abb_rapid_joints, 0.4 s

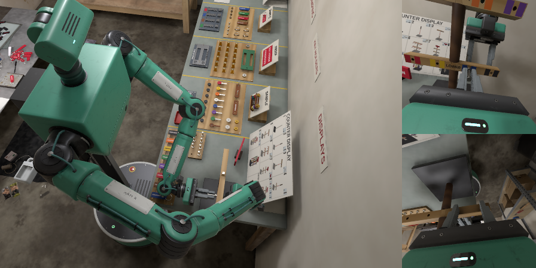R joints 84 21 -118 69 116 -79 -139, 586 -150 150, -46 1 -89, -1 -100 0, 50. L joints 52 -5 -119 80 -31 -102 -63, 529 -120 141, 100 0 0, 0 -100 0, 10. Torso joints 830. Base. Camera 538 -515 1299, -8 51 -85, 99 17 1
T_ROB_R: MoveAbsJ [84.1,20.8,-118.1,69.0,116.4,-79.1,-138.6], vmax, fine, tool0;
T_ROB_R: g_MoveTo 50.4;
T_ROB_L: MoveAbsJ [52.0,-4.5,-119.1,79.7,-31.4,-102.1,-63.2], vmax, fine, tool0;
T_ROB_L: g_MoveTo 9.6;
Set_torso [830.3];
Set_base [0.0,0.0,0.0];

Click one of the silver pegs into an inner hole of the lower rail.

T_ROB_R: MoveAbsJ [83.3,20.0,-117.9,67.5,116.8,-80.7,-140.2], vmax, fine, tool0;
T_ROB_L: MoveAbsJ [52.2,-4.4,-118.9,79.6,-31.6,-102.1,-63.3], vmax, fine, tool0;
T_ROB_L: g_MoveTo 0.4;
Set_base [0.1,-0.2,0.0];
